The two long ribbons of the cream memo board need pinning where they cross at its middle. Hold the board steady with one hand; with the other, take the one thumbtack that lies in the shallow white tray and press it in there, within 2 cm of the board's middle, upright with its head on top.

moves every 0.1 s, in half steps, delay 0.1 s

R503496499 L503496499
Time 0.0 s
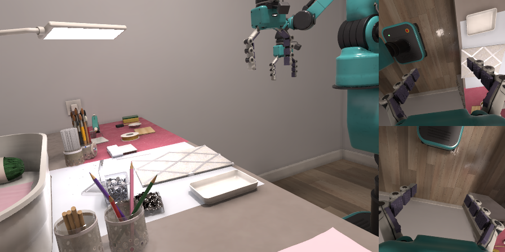C513 R612534597500600500409500458116e685418549 L556511449500600500409500458116e644406488

R503500499 L503500499
R503512499e497516501 L503510499e498514499
R503526499e497532501 L503526499e498530499
R503542499e499546502 L503542499e498546499
R503556499e495556503 L503556499e494552498
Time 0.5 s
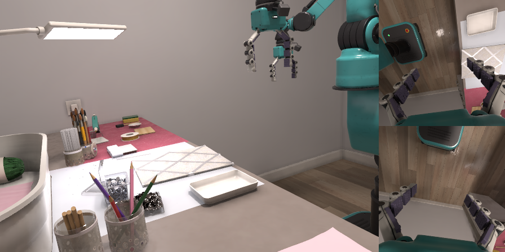C513 R612536597500600500409500458116e685420549 L556513449500600500409500458116e644408488

R503562499e494558504 L504562499e492554497
R502560501e494558504 L504560499e494554498
R502552501e497556501 L502554501e496554499
R503550499e500554500 L503550499e498554499
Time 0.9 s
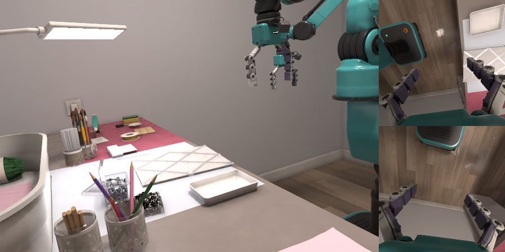C513 R612546597500600500409500458116e684429549 L556523449500600500409500458116e643416487

R503548499e500554500 L503548499e498554499
R503548499e500554500 L503548499e500554500
R503550499e500554500 L503550499e498554499
R503550499e499554502 L503550499e498554499
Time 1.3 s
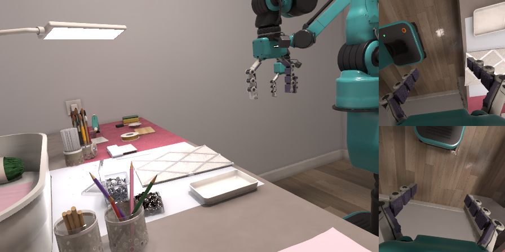C513 R612555597500600500409500458116e685438549 L556532449500600500409500458116e643425487

R503550499e499554502 L503550499e498554499
R503550499e500554500 L503550499e500554500
R503544499e503552499 L502544501e504554501
R502532501e505544497 L502532501e506548502
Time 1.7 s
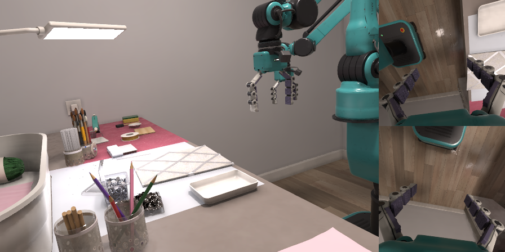C513 R612564597500600500409500458116e685447549 L556541449500600500409500458116e643434487

Le506530502
hold
hold
hold
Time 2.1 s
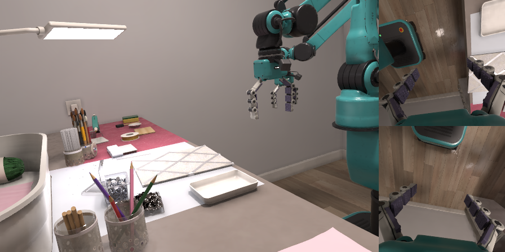C513 R612568598500600500409500458116e685452549 L556545449500600500409500458116e644440488

R480494489501494504460 L485498499501492504460
R457490477503486509460 L466498501502484507460
R427482461504476514460 L440500503503472511460
R405478450506470519500 L419502503503464516460
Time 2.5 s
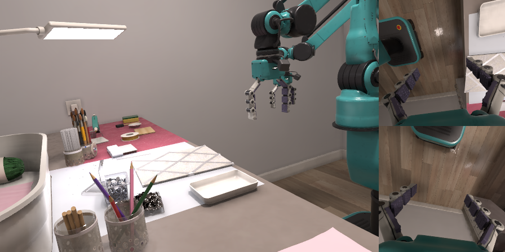C513 R608568596497600501411498454112e685452548 L553545449498600500412498453107e643440487

R392476443506466521460 L408502503503458518460
R387476440507464523460 L404502504502456520460
R386476437507464523460 L404502504502456520463
R387478433507464523460 L403504502502456520500
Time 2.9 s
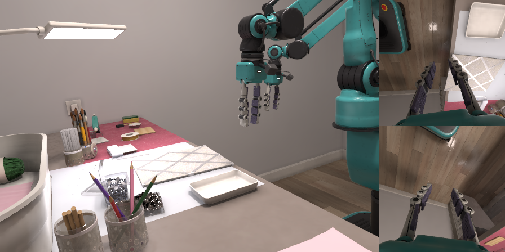C513 R590564586486599503423491437041e682453545 L537546450489599500426491433025e635440484

R388480431507464523471 L403504500504456520500
R388480429506462525500 L403506500503454522500
R389482428506462525500 L404506498503454522500
R390482426504462525500 L404506498501454521500
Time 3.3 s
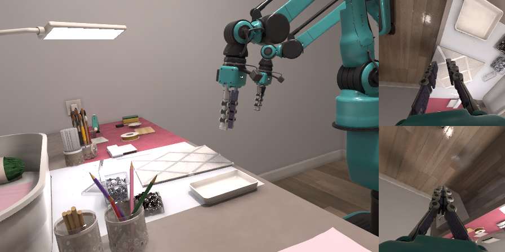C513 R571561575473596502439485422000e677455542 L521548450478598497447485416024e626442482

R392484424504464525500 L403506495502456520500
R393486422504464525500 L403508495502456520500
R396488419507464523500 L403510493504456520500
R397490416507462523500 L406512492504456520500
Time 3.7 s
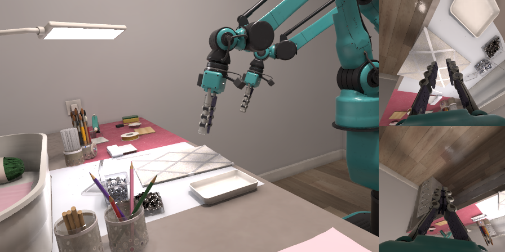C513 R552559563461592498459481411000e671458539 L504550450469595491472482406024e616444480

R398492414507462523500 L406512490501456521500
R400494412506464525500 L405512488501456521500
R404496409506464525500 L406514486502456520500
R407498406506462525500 L406516484502456520500
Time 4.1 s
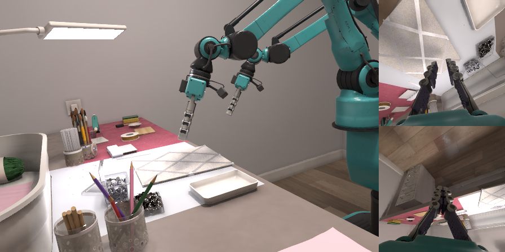C513 R535559549451587493481481404000e663463536 L488552448462591483499482402024e605448479

R410500403505462523500 L407518482502456520500
R411502401505462523500 L409520483502456520500
R416506398506464525500 L410520481504454520500
R419508395506464525500 L411522477504454520500
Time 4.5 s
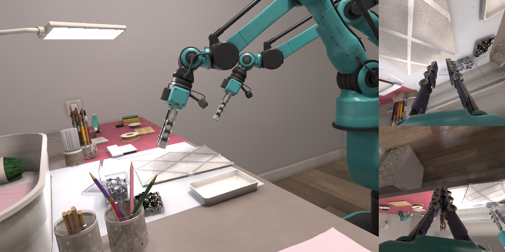C513 R519559532443581484505484401000e656471532 L472556445458587474526484405024e593455478

R424512393506464525500 L412524473501456521500
R426514391507462523500 L415526472501456521500
R431516389505462523500 L416530468502456520500
R436520388505464523500 L419530465502456520500
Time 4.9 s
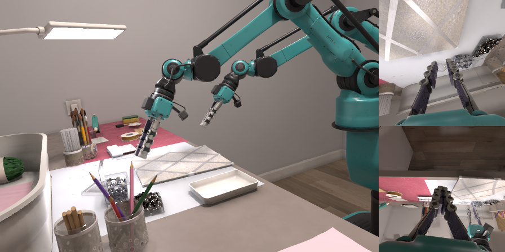C513 R506562515437573474527490404000e648480528 L456561441457583464551490415024e581465478

R443520393505466523500 L425530465502458520500
R452520402506468521500 L435528468501462517500
R466516419504474518500 L450524473501470515500
R476512439502480513500 L465518478501478511500
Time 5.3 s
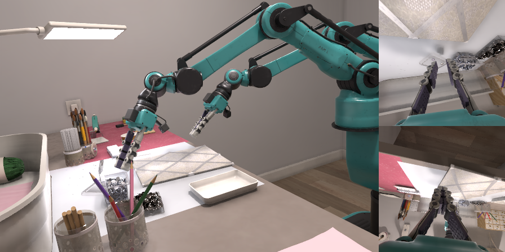C513 R496566497435567464546497411000e641493523 L444567435459579455571497429024e570477477

R487508462 L481508487
L492500493499494504500
hold
L503496499
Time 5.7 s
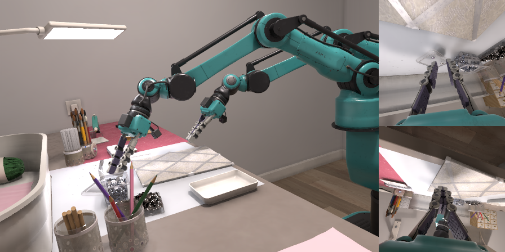C513 R494568491435565460552500414000e639499521 L440569433459578452576500435024e566484477

hold
hold
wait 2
R504492499 L503492499
L503490499
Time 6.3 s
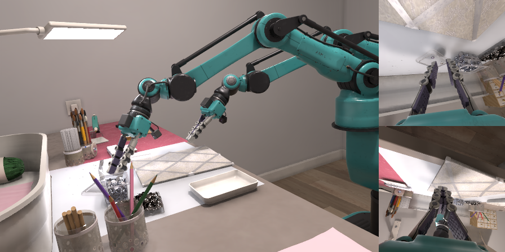C513 R494568491435564460552500414000e639499521 L440569433459578452576500435024e566484477

R504492499
hold
hold
L489502490502490501492
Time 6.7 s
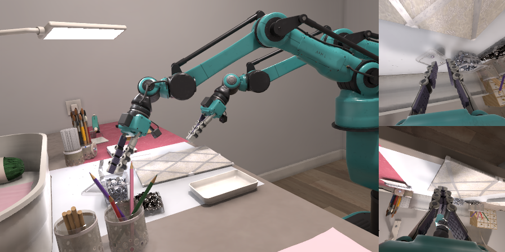C513 R494567491435564460552500414000e639499521 L440568433459578452576500435024e566484477

L475506479502480501500
L465512472500472500500
L468514468500470500500
L477514473
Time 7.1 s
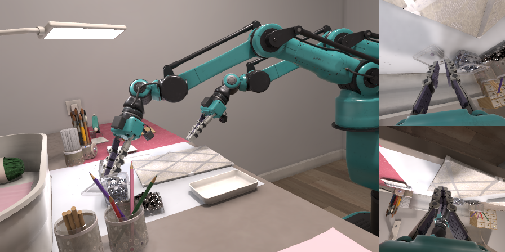C513 R494567491435564460552500414000e639499521 L436570430465578448583500444016e562491476

L486510479
L492508485499496502500
L495504490
hold
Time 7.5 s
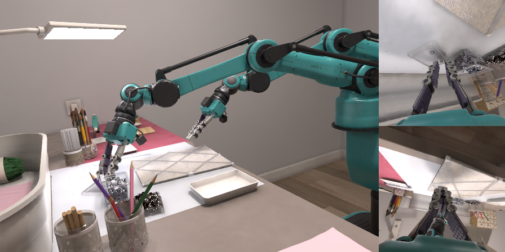C513 R494567491435564460552500414000e639499521 L433572426468578446586500450016e558502475

L501498496
hold
hold
hold
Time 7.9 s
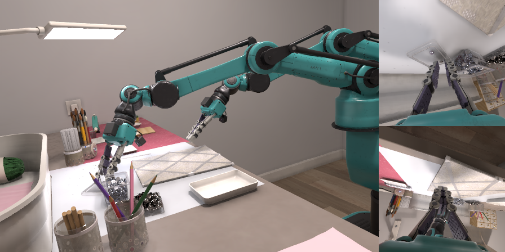C513 R494567491435564460552500414000e639499521 L432573426468578446587500450016e557503475

hold
hold
hold
hold
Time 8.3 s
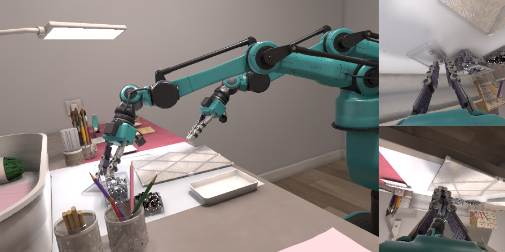C513 R494567491435564460552500414000e639499521 L432573426468578446587500450016e557503475

hold
hold
hold
hold
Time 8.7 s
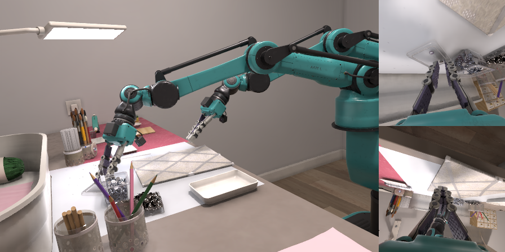C513 R494567491435564460552500414000e639499521 L432573426468578446587500450016e557503475

hold
hold
hold
hold
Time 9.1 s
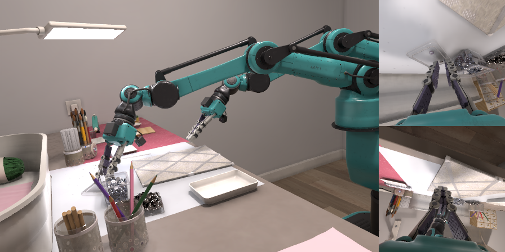C513 R494567491435564460552500414000e639499521 L432573426468578446587500450016e557503475

hold
hold
hold
hold
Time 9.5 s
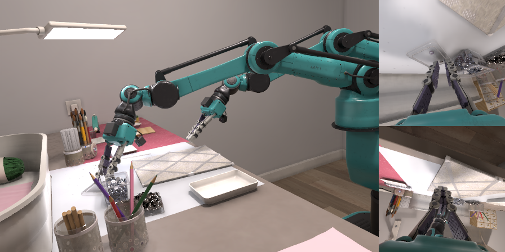C513 R494567491435564460552500414000e639499521 L432573426468578446587500450016e557503475

hold
hold
hold
hold
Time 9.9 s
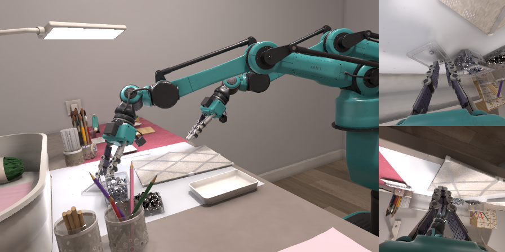C513 R494567491435564460552500414000e639499521 L432573426468578446587500450016e557503475

hold
hold
hold
hold
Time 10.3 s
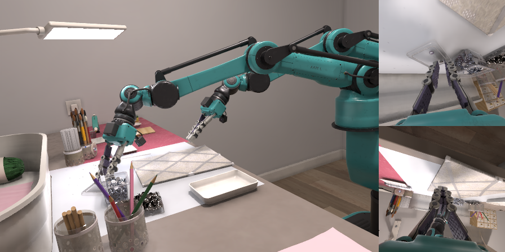C513 R494567491435564460552500414000e639499521 L432573426468578446587500450016e557503475

hold
hold
hold
hold
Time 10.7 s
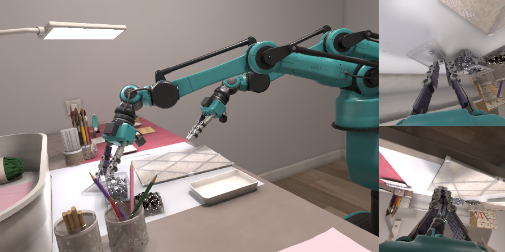C513 R494567491435564460552500414000e639499521 L432573426468578446587500450016e557503475

hold
hold
hold
hold
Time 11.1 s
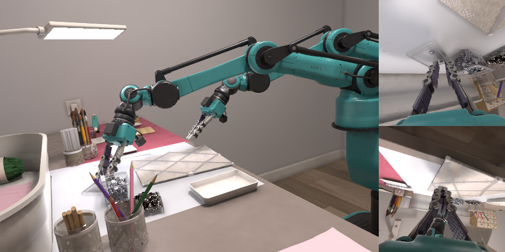C513 R494567491435564460552500414000e639499521 L432573426468578446587500450016e557503475

hold
hold
hold
hold
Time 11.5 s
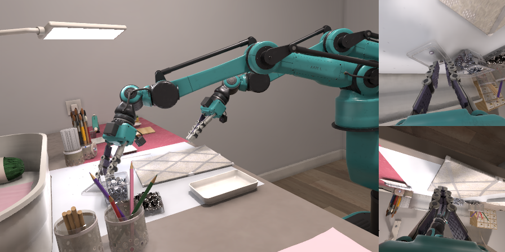C513 R494567491435564460552500414000e639499521 L432573426468578446587500450016e557503475

hold
hold
hold
hold
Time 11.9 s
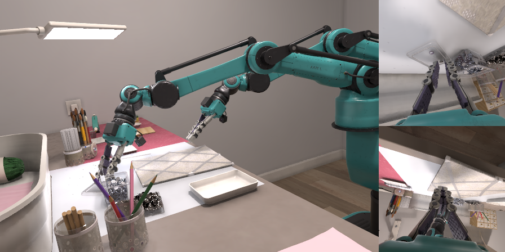C513 R494567491435564460552500414000e639499521 L432573426468578446587500450016e557503475

hold
hold
hold
hold
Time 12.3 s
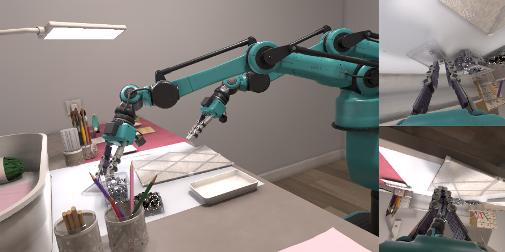C513 R494567491435564460552500414000e639499521 L432573426468578446587500450016e557503475

hold
hold
L503496499500500500493
hold
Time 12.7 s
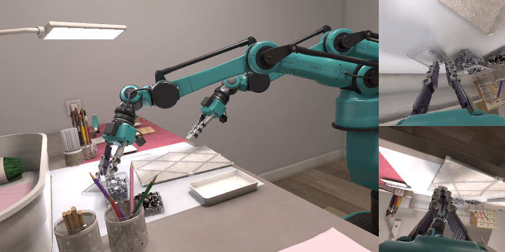C513 R494567491435564460552500414000e639499521 L432573426468578446587500450016e557503475

hold
hold
hold
hold
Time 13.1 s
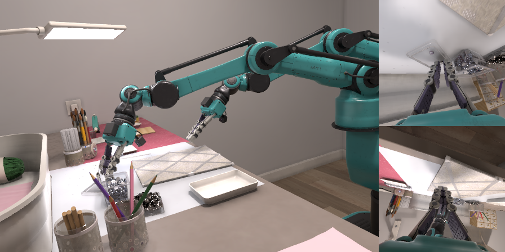C513 R494567491435564460552500414000e639499521 L432573426468578446587500450010e557504475

hold
hold
hold
hold
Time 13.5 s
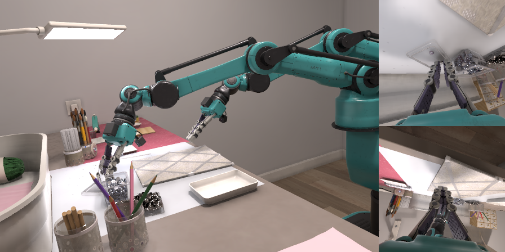C513 R494567491435564460552500414000e639499521 L432573426468578446587500450010e557504475

hold
hold
hold
hold
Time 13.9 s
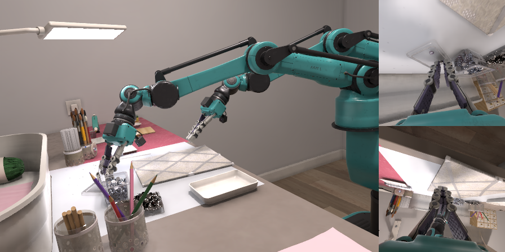C513 R494567491435564460552500414000e639499521 L432573426468578446587500450010e557504475

hold
hold
hold
hold
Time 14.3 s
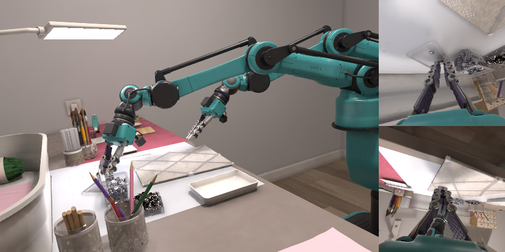C513 R494567491435564460552500414000e639499521 L432573426468578446587500450010e557504475

hold
hold
hold
hold
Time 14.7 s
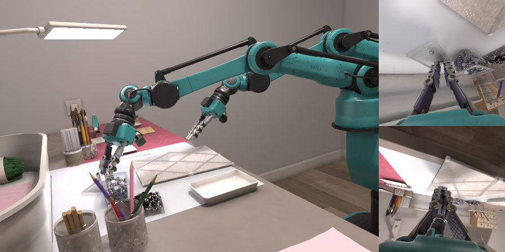C513 R494567491435564460552500414000e639499521 L432573426468578446587500450010e557504475

hold
hold
hold
hold
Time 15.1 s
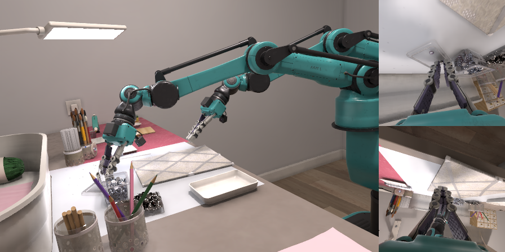C513 R494567491435564460552500414000e639499521 L432573426468578446587500450010e557504475

hold
hold
hold
hold
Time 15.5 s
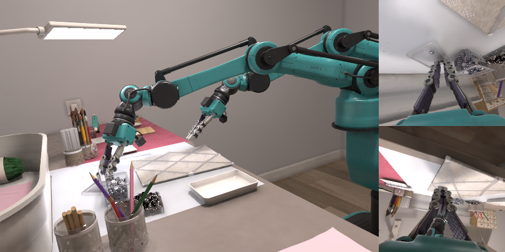C513 R494567491435564460552500414000e639499521 L432573426468578446587500450010e557504475

hold
hold
hold
hold
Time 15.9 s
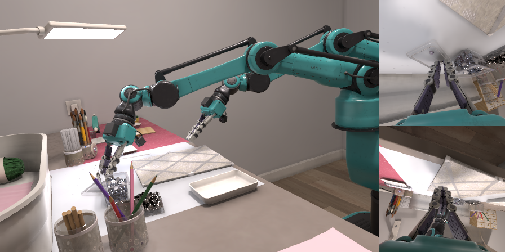C513 R494567491435564460552500414000e639499521 L432573426468578446587500450010e557504475

hold
hold
hold
hold
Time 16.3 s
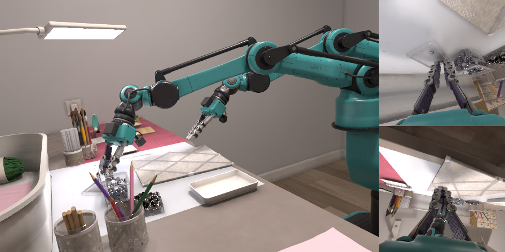C513 R494567491435564460552500414000e639499521 L432573426468578446587500450010e557504475

hold
hold
hold
hold
